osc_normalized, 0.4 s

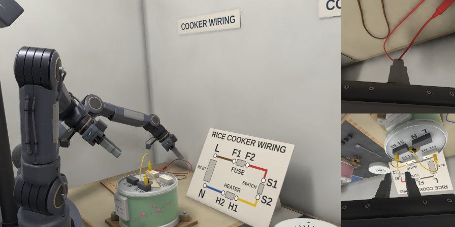R 311 -72 288, 65 -24 -72, 31 95 -4, 28. L 736 358 85, 54 -23 -81, 40 92 0, 0. Base. Camera 17 -1198 606, 40 90 -17, 91 -41 -7

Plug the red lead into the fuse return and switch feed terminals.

[0.054, -0.007, 0.042, -0.011, 0.035, 0.320, 0.41, -0.119, -0.124, 0.559, 0.000, -0.002, 0.045, 1.00, 0.000, 0.000, 0.000]
